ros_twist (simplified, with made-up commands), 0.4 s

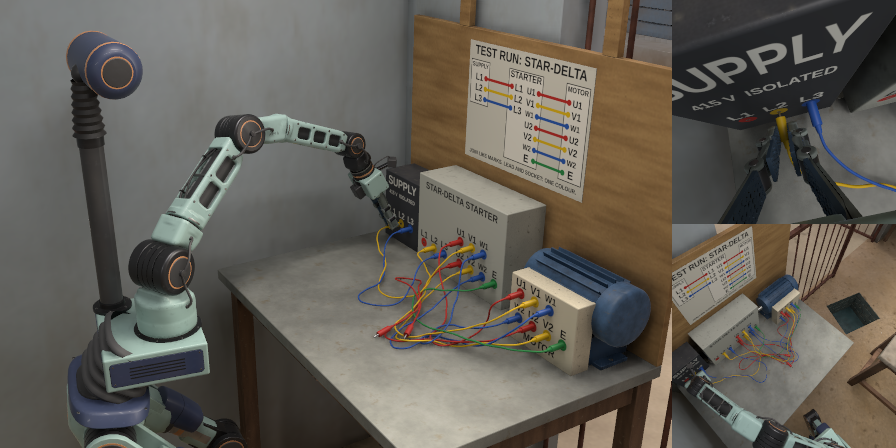R 698 323 77, 47 10 -88, 18 -98 -1, 12. Base. Camera -119 -1635 949, 29 88 -38, 95 -32 -1

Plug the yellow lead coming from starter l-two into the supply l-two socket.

twist: {linear: {x: 0.035, y: 0.006, z: 0.003}, angular: {x: 0.00, y: -0.05, z: 0.00}}
gripper: {position: 0.000}
cmd_vel: {linear: {x: 0.000, y: 0.000}, angular: {z: 0.000}}
